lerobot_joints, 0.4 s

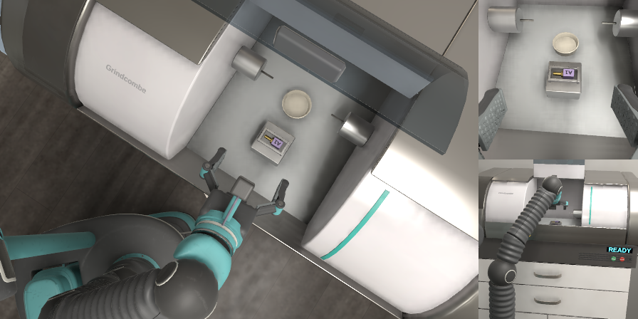R joints -8 -4 52 33 86 150, 446 187 1169, 52 63 -57, 77 -63 0, 96. Torso joints 138. Camera 403 107 1905, 3 13 -99, 98 -21 1
{"j1.pos": -8.5, "j2.pos": -4.2, "j3.pos": 52.2, "j4.pos": 33.4, "j5.pos": 86.1, "j6.pos": 149.9, "grip.pos": 100, "t1.pos": 138.5}

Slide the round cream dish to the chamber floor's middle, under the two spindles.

{"done": true}
